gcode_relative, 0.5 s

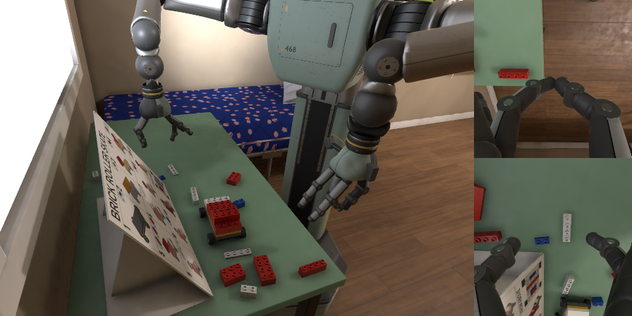R 431 -331 110, -2 0 -100, -95 32 2, 76, tips 0 -48 145, 23 98 134, 0 46 146, -23 102 129. L 379 254 132, 0 -1 -100, -83 56 0, 0, tips 0 10 144, 23 -90 139, 0 -4 147, -23 -91 139. Base. Camera 927 355 530, -70 -51 -50, -62 79 5

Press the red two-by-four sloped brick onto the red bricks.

T1 G91 G1 X15.6 Y-25.3 Z-7.8 A0.0 B-0.1 C-20.3 S77.1
T2 G91 G1 X0.2 Y-0.4 Z0.0
